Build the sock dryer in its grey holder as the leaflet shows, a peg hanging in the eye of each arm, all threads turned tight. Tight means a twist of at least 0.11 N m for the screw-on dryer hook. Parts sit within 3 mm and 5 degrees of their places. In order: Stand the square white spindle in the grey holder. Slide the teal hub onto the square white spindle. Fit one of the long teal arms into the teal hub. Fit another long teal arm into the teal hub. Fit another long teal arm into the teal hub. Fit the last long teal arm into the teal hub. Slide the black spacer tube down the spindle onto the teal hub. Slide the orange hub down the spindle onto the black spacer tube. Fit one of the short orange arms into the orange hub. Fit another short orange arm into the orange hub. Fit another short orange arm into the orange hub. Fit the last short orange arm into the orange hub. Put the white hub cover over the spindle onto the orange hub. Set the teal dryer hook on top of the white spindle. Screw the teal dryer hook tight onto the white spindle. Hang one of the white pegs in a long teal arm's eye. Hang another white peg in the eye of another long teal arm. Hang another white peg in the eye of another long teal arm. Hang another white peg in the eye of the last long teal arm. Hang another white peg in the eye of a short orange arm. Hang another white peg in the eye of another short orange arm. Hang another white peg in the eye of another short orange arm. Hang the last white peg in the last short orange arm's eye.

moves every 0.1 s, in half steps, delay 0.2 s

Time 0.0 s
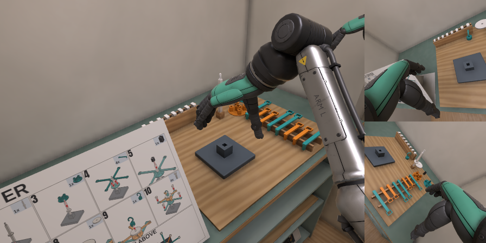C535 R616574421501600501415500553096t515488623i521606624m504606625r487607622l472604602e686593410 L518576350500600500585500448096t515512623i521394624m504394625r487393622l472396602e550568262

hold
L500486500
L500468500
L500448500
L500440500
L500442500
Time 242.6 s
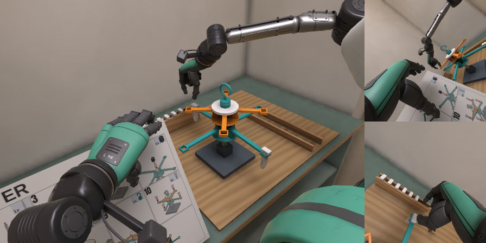C535 R494596430493600496442499581020t515522624i515571626m506543574r490541566l479539559e594544395 L474575332501574567463562431096t515512623i521394624m504394625r487393622l472396602e486613232

R472562548492502512500
R487558521
R496544505
R499526497
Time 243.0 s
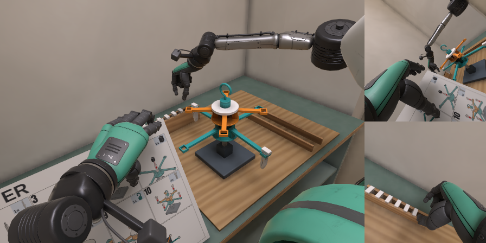C535 R487607442484598487442501581020t515522624i515571626m506543574r490540566l479539559e586556394 L474575332501574567463562431096t515512623i521394624m504394625r487393622l472396602e486613232

R499512497
hold
R500504500
hold
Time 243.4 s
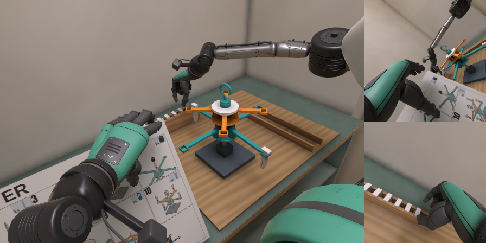C535 R486612442484598488442501581020t515522624i515571626m506543574r490540566l479539559e586558394 L474575332501574567463562431096t515512623i521394624m504394625r487393622l472396602e486613232

hold
hold
R501514498
R501530498
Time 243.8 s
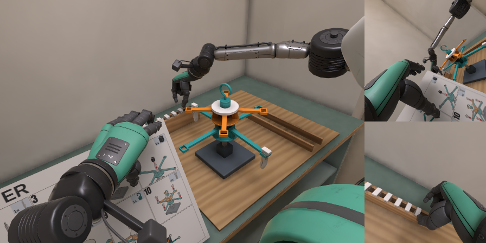C535 R486613442484598488442500582020t515522624i515571626m506543574r490540566l479539559e586558394 L474575332501574567463562431096t515512623i521394624m504394625r487393622l472396602e486613232

R501538498e496514501
R498530499e494508498
R499516497
hold
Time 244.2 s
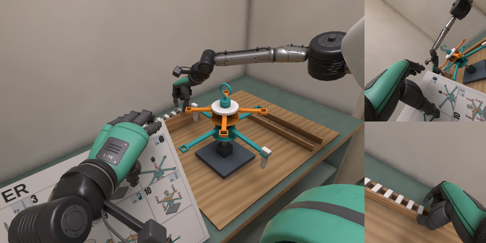C535 R486619442484598488442501581020t515522624i515571626m506543574r490540566l479539559e586560394 L474575332501574567463562431096t515512623i521394624m504394625r487393622l472396602e486613232

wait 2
R500500500
Rt500505500i500494500
hold
Rt500505500i500494500
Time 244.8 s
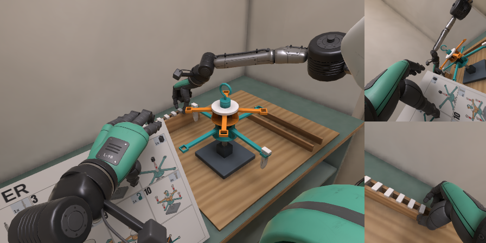C535 R486620442484598488442500582020t515522624i515571626m506543574r490540566l479539559e585561394 L474575332501574567463562431096t515512623i521394624m504394625r487393622l472396602e486613232

Rt500504500i501493500
Rt500504500i501494500
Rt500499500i501493500
Rt500503499i500495498
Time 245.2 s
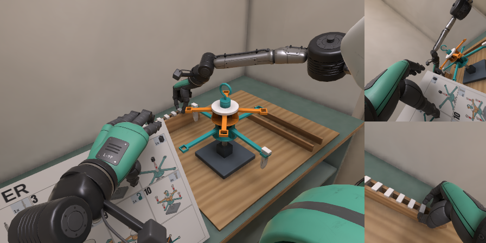C535 R486620442484598488442500582011t515528625i515563626m506543574r490540566l479539559e585561394 L474575332501574567463562431096t515512623i521394624m504394625r487393622l472396602e486613232

Rt501508498i501492497m500500498r500500498l500501499
Rt501514496i501490496m500500497r500500497l501500497
Rl501501497
R500486500t501513497i502490497m500500497r500500497
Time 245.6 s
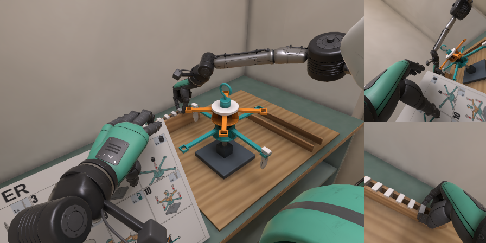C535 R486620442484598488442500582010t515527624i515561625m506544573r490540565l478539559e585561394 L474575332501574567463562431096t515512623i521394624m504394625r487393622l472396602e486613232

R500464500i502489497m500500497r500500497l501501498
R500446500m500500497l500500498
R500440500m500500497r500500497l500500498
R500440500
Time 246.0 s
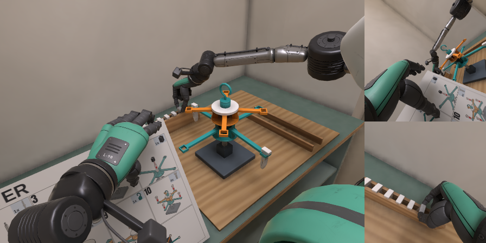C535 R486615442484598488442500582009t515529624i516562626m506544569r490540561l479540555e586558394 L474575332501574567463562431096t515512623i521394624m504394625r487393622l472396602e486613232

R500438500m500500497r500501497l500501498
R495442484500490500500
R484448457500472500500t501511497m500500497r500501498l500501498e503478497
R473458426500454500500e499484497
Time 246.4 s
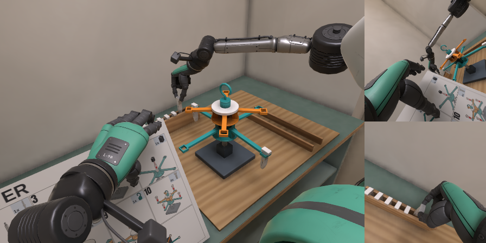C535 R486604442484598488442500581009t515529624i516562626m507544566r490541558l479540553e586554393 L474575332501574567463562431096t515512623i521394624m504394625r487393622l472396602e486613232

R465464405498440499500e494496494
R463468390498432499500m500501498r500501499l500501499e485506493
R467468385498428499500e480508490
R476468381500426500500e480508490
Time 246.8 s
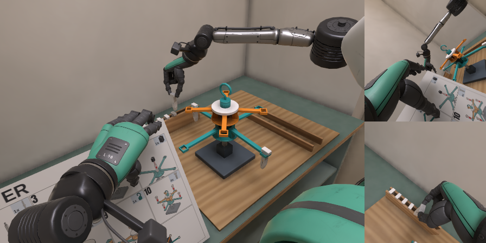C535 R480595426489598483418501558009t515529624i516562626m507544564r490541557l478541552e585552392 L474575332501574567463562431096t515512623i521394624m504394625r487393622l472396602e486613232

R492472380497424501500r499501499e486508491
R508474381497426501500
R525476382498428499500
R539480384498430499500
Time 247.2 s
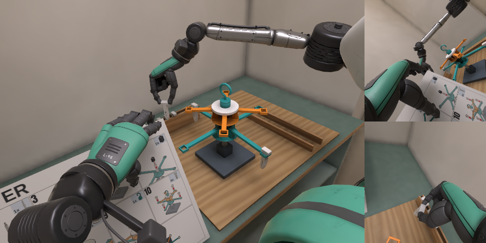C535 R477589403498598479400500510010t515529624i516562626m507545562r490542556l478542551e582553391 L474575332501574567463563431096t515512623i521394624m504394625r487393622l472396602e486613232

R547482385498432499500e508506507
R547486397498438499500e507504504
R541494416498448499500e497504501
R528504444499466497500
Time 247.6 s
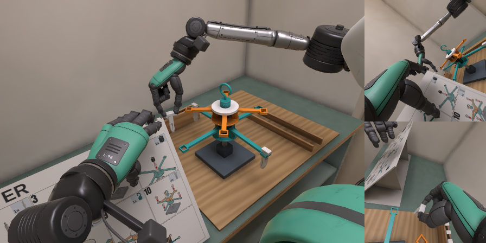C535 R485585380508598481407500463010t515529624i516562626m507545562r490542556l478542551e584554392 L474575332501574567463563431096t515512623i521394624m504394625r487393622l472396602e486613232

R513514473499484497500
R505514491
R500510500
R500504500
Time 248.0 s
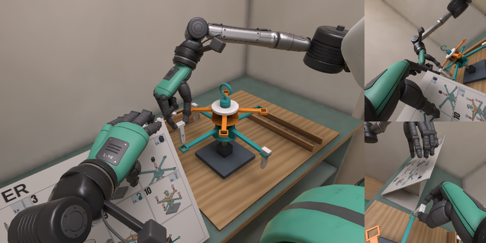C535 R490586370512598483417500445010t515529624i516562626m507545562r490542556l478542551e584556392 L474575332501574567463563431096t515512623i521394624m504394625r487393622l472396602e486613232

R500502500
hold
hold
R501506503499498504500
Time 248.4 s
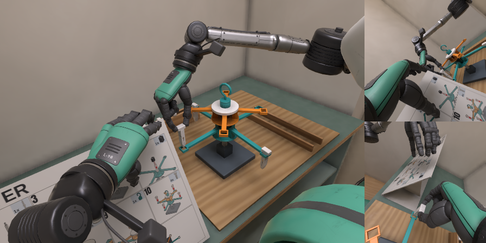C535 R490587370512598482417501445010t515529624i516562626m507545562r490542556l478542551e584556392 L474575332501574567463563431096t515512623i521394624m504394625r487393622l472396602e486613232

R503514505496496507500
R503520503496496505500
R502518501
R500512500
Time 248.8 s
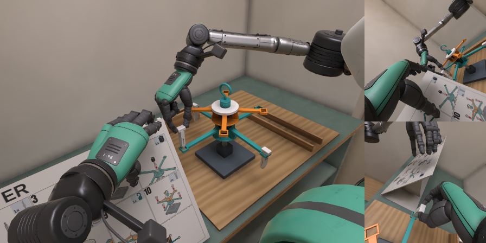C535 R490589371510598481418497443010t515529624i516562626m507545562r490542556l478542551e585559393 L474575332501574567463562431096t515512623i521394624m504394625r487393622l472396602e486613232

R500506500
Rt502511497r500501500
hold
hold
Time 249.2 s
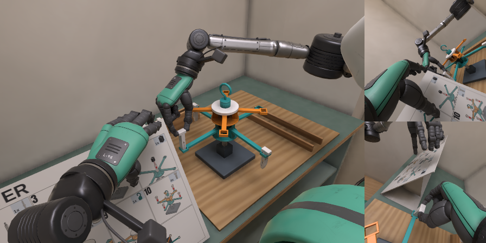C535 R490591370510598481418497443010t515529624i516562626m507545562r490543556l478542551e585560393 L474575332501574567463563431096t515512623i521394624m504394625r487393622l472396602e486613232

R503522497503500499500
R504544495503502497500
R504552495502502494500
R503542497501502496500
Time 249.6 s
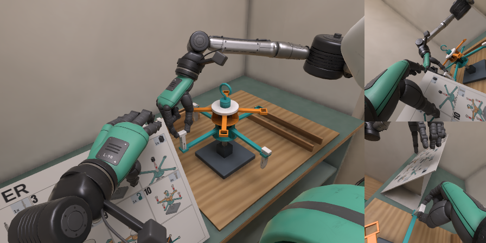C535 R490595370511598482418499443010t516529624i516562626m507545562r490543556l478542551e585561394 L474575332501574567463563431096t515512623i521394624m504394625r487393622l472396602e486613232

R501530496e504506501
R501518498
R500508500
hold
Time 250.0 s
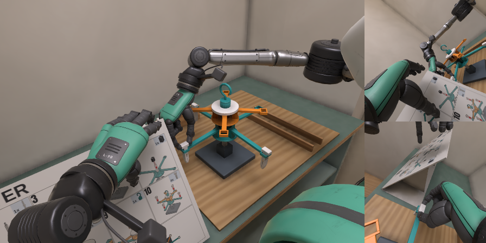C535 R491602370512598482417500444010t516529624i516562626m507545562r490543556l478542551e586563394 L474575332501574567463562431096t515512623i521394624m504394625r487393622l472396602e486613232

hold
hold
hold
hold
hold
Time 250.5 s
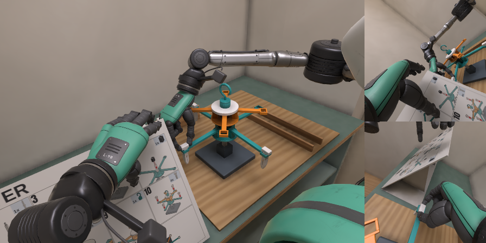C535 R490603370512598482417500444010t516529624i516562626m507545562r490543556l478542551e586564394 L474575332501574567463562431096t515512623i521394624m504394625r487393622l472396602e486613232

hold
Rt501510498i501489497
Rt500504499i500495499
Rt500499500i500501500
Rt500499500
Rt500499500i500502500
Rt500498500i500502500
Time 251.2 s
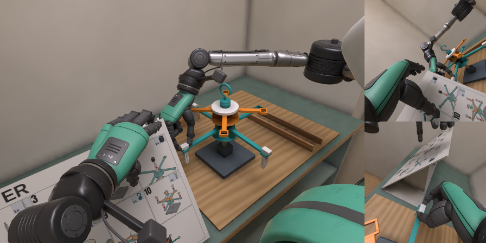C535 R490603370512598482417500444012t516528624i515563626m507545562r490543556l478542551e586564394 L474575332501574567463562431096t515512623i521394624m504394625r487393622l472396602e486613232

Rt500496500i500504500
Rt500493500i500507499m500499505r500498503l500498504
Rt500496500m500499506r500499503l500499503
Rm500501507r500498506l501498506
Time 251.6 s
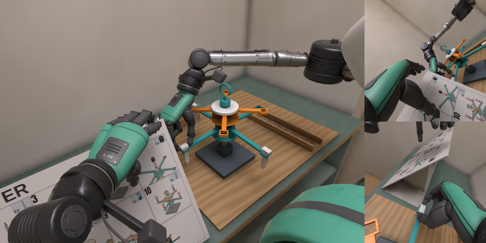C535 R490603370512598482417500444016t516525624i515566626m507545562r490543556l478542551e586564394 L474575332501574567463562431096t515512623i521394624m504394625r487393622l472396602e486613232

Rm500500506l501500503
R500484500m500500505l500500503
R499462504m500499504r500500502l500500502
R487456521502512501500r500500502
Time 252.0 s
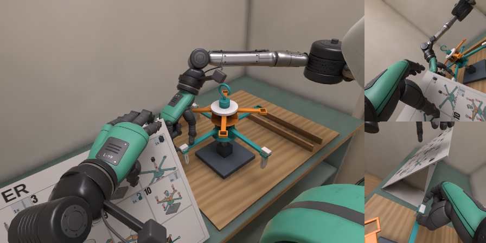C535 R490603370512598482417500444021t516522624i515571625m507544571r490541562l478540556e586563394 L474575332501574567463562431096t515512623i521394624m504394625r487393622l472396602e486613232

R474470544506532502500r500500502
R457490570508552500500r500500502l501500501
R445504590510566501500e492476493
R444512600511574504500t499501500e490472493
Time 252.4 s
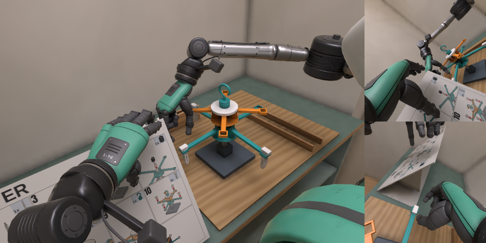C535 R487596375509598483410501456021t516522624i515572625m507544574r490541564l478540558e585559393 L474575332501574567463563431096t515512623i521394624m504394625r487393622l472396602e486613232

R448514605513576504500r500499501l500499501e488472490
R461516609513576504500e485476489
R475518612512576502500
R493522615511576499500
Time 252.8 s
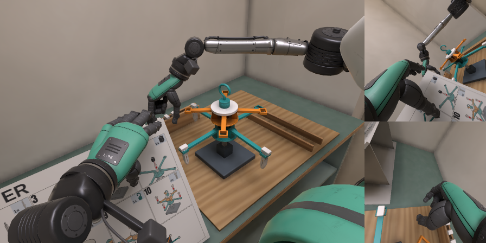C535 R476598396501599488400502505020t515522624i515572625m507544574r490540566l479539559e582555391 L474575332501574567463562431096t515512623i521394624m504394625r487393622l472396602e486613232

R510524616511574497500
R520528615512570495500
R527528615510568495500
R524530596508558494500
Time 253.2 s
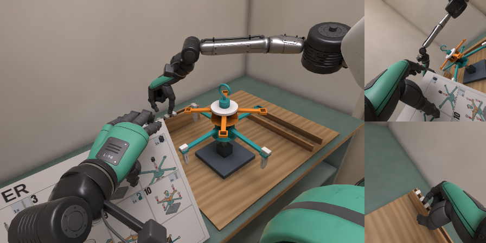C535 R475603419498600495416501553020t515523624i515572625m507544574r490540566l478539560e579553388 L474575332501574567463562431096t515512623i521394624m504394625r487393622l472396602e486613232

R518534569508542496500
R509532537505524497500
R503526516
R501516503
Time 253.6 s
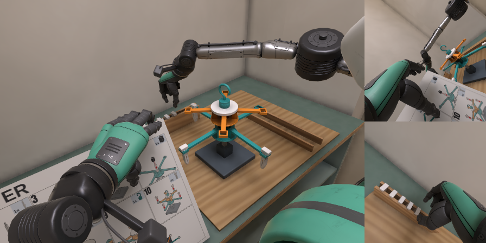C535 R479609436500600500439500580020t515523624i515572625m507544574r490540566l478539560e573557385 L474575332501574567463562431096t515512623i521394624m504394625r487393622l472396602e486613232

R501508498
R502504501
hold
R500500500
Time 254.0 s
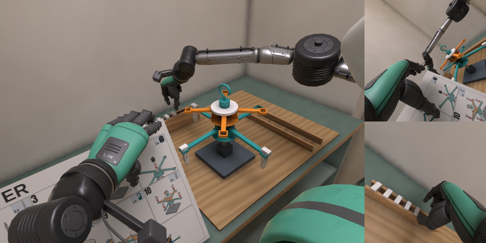C535 R479612437500600500441500581020t515523624i515572625m507544574r490540566l478539560e573558385 L474575332501574567463562431096t515512623i521394624m504394625r487393622l472396602e486613232

hold
hold
R501516498500504500500
R499534497500506500500
R498540499500506500500
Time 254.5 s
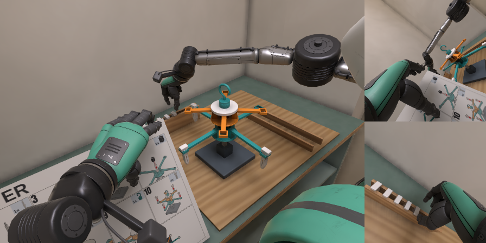C535 R479612437500600500441500581020t515523624i515572625m507544574r490540566l478539560e572559384 L474575332501574567463562431096t515512623i521394624m504394625r487393622l472396602e486613232

R499532502
R500518500
hold
hold
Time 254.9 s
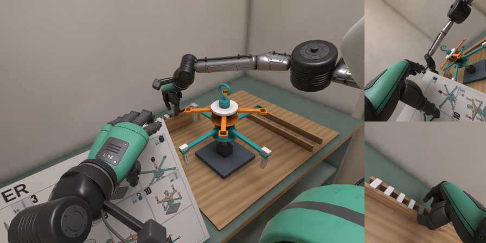C535 R479620437501600500444500583020t515523624i515572625m507544574r490540566l478539560e571562384 L474575332501574567463562431096t515512623i521394624m504394625r487393622l472396602e486613232

hold
Rt500505500i499496500
hold
Ri500496500
Rt500504500i500496500
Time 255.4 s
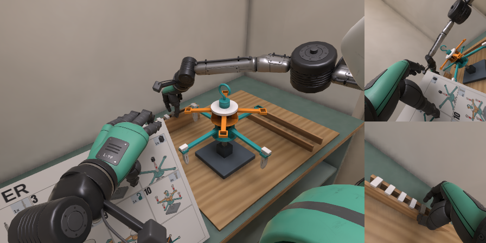C535 R479620437500600500444500583017t515525624i515570625m507544574r490540566l478539560e571562384 L474575332501574567463562431096t515512623i521394624m504394625r487393622l472396602e486613232

Rt500504500i500496500
Rt500504500i500496500
Rt500499500i500495500
hold
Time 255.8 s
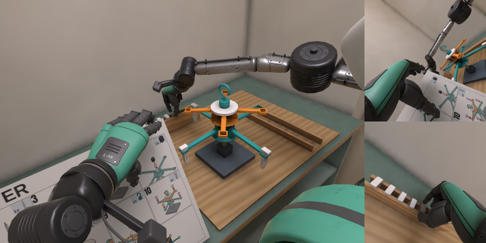C535 R479620437500600500444500583011t515528625i515565625m507544574r490540566l478539560e571562384 L474575332501574567463562431096t515512623i521394624m504394625r487393622l472396602e486613232

Rt500503499i500498499
Rt501510498i501496499m500500499r500501499l501500499
Rt501514497i501493498m500500497r500500497l501500497
Rt501513496i501490497
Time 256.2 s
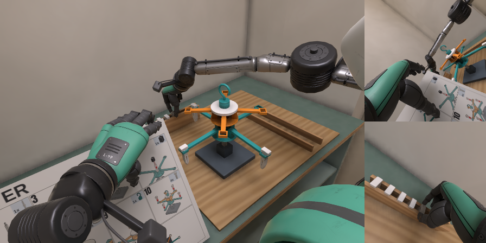C535 R479620437500600500444500583010t515528624i515563625m507544574r490540566l479539560e571562384 L474575332501574567463562431096t515512623i521394624m504394625r487393622l472396602e486613232

R500488500t501513497m500500497r500500497
R499468502t501512497i502489497m500500497r500500497l501501497
R499448502m500500497
R502442501m500500497r500500497
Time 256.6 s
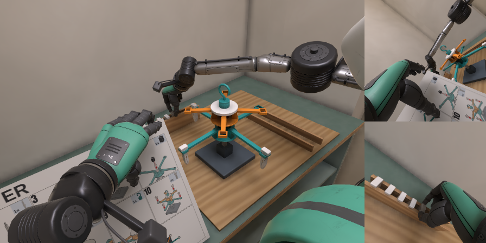C535 R479619437500600500444500583008t515530624i515563625m507544570r490540563l479539557e571561384 L474575332501574567463562431096t515512623i521394624m504394625r487393622l472396602e486613232

R502442501m500500497r500501497l500500498
R500442500
R510444501498494499500m500500497r500501497l500500498
R532450499498482499500
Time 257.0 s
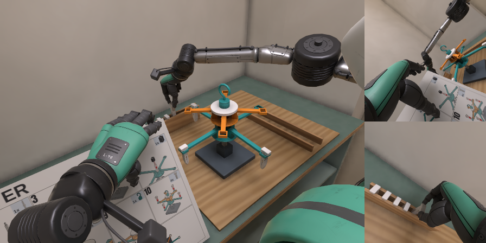C535 R479607437500600500444500583008t515530624i516563625m507544567r490540559l479540554e572556383 L474575332501574567463563431096t515512623i521394624m504394625r487393622l472396602e486613232

R564458503500466500500e598458562
R592462506500450500500m500501498r500501499l500501499
R613466506498438499500
R619468502498434499500
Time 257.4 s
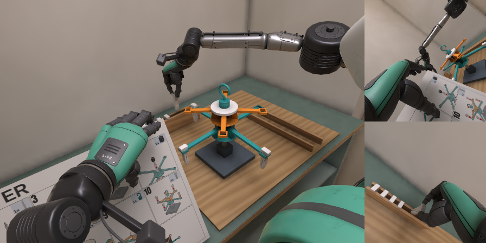C535 R487598437501600501432500573008t515530624i516563625m507544564r490541557l479540552e588549393 L474575332501574567463563431096t515512623i521394624m504394625r487393622l472396602e486613232

R617470495498432499500r499501499l500501499
R614472485498430499500
R611474474496430499500e604518510
R609474461496432499500e594514502
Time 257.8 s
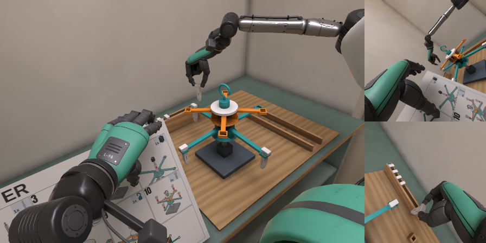C535 R510591437500600501407500536009t515530624i516563625m507545563r490542556l478541551e614552401 L474575332501574567463563431096t515512623i521394624m504394625r487393622l472396602e486613232

R605476447498434499500e582514499
R600480437498436499500e575514494
R594482429496436499500
R590482426497436497500
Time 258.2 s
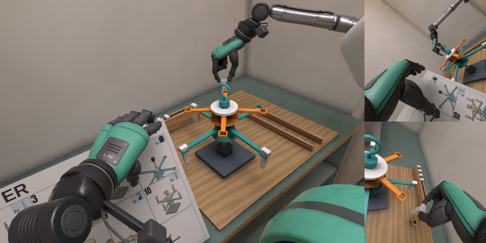C535 R531586429500600501400500490009t515530624i516563625m507545563r490542556l478542551e632554401 L474575332501574567463563431096t515512623i521394624m504394625r487393622l472396602e486613232

R580488433497444497500
R562498448499456497500
R540508466496472499500
R518512483t502511497r500501500
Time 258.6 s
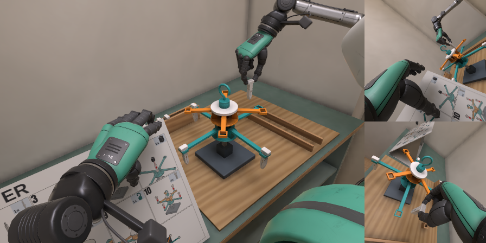C535 R548583415500600501412500452009t515530624i516563625m507545563r490542556l478542551e643557399 L474575332501574567463563431096t515512623i521394624m504394625r487393622l472396602e486613232

R504514495
hold
R500504500
hold
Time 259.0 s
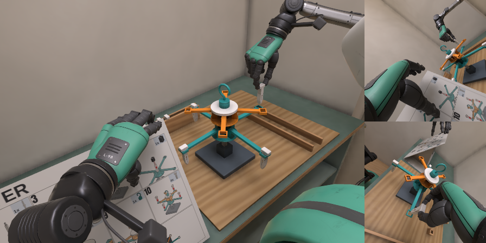C535 R552585412500600500417500445009t515530624i516563625m507545563r490543556l478542551e644558399 L474575332501574567463562431096t515512623i521394624m504394625r487393622l472396602e486613232

hold
R502510501501498503500
R504518501501498504500
R504526501501498504500e514506496
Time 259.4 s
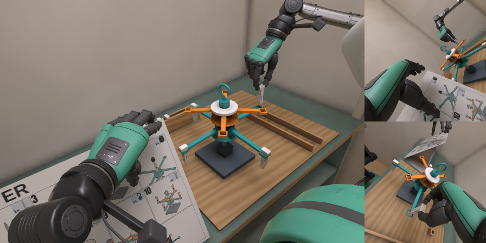C535 R552586412500600500417500444009t516530624i516563625m507545563r490543556l478542551e644558399 L474575332501574567463562431096t515512623i521394624m504394625r487393622l472396602e486613232

R504528501e507504498
R499538502500498500500e507508498
R497546503500498500500
R499552502
